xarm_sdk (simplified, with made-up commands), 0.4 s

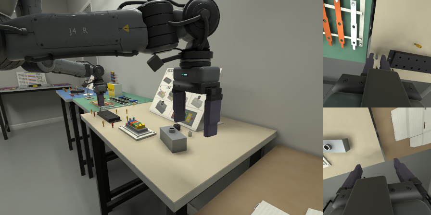R 268 -369 155, 0 0 -100, -14 -99 0, 94. L 311 442 51, 0 0 -100, 1 -100 0, 22. Base. Camera 2 -600 280, 59 77 -25, 79 -61 -2
right.set_servo_cartesian([268.4, -368.8, 154.6, 180.0, 0.1, -8.0])
right.set_gripper_position(850)
left.set_servo_cartesian([311.4, 442.3, 51.3, 179.9, -0.3, 0.3])
left.set_gripper_position(197)
base.move(0.0, 0.0, 0.0)

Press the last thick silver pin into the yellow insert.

right.set_servo_cartesian([268.3, -368.9, 154.7, 180.0, 0.1, -8.0])
left.set_servo_cartesian([308.8, 442.0, 38.1, 179.9, -0.2, 0.3])
